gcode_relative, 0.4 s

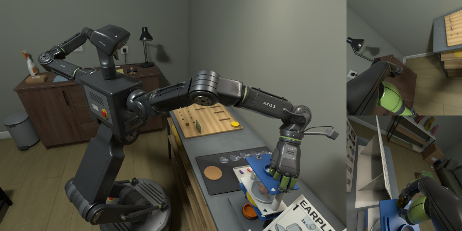R 120 -766 272, 0 2 -100, -95 -31 -1, 14, tips 14 33 124, 24 64 125, 6 60 124, -10 43 56, -22 42 51. L 312 483 385, 0 0 -100, -100 0 0, 96, tips 15 12 123, 21 -106 124, 4 -106 125, -13 -107 122, -28 -104 102. Base. Camera -416 -793 815, 61 57 -55, 67 -74 -3

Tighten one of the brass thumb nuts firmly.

T1 G91 G1 X-0.3 Y-1.8 Z1.8 A0.5 B0.0 C1.1 S0.9
T1 M100 (thumb) -6.2 -25.1 12.1
T1 M100 (index) 3.2 14.6 6.0
T1 M100 (middle) 0.4 9.5 4.6
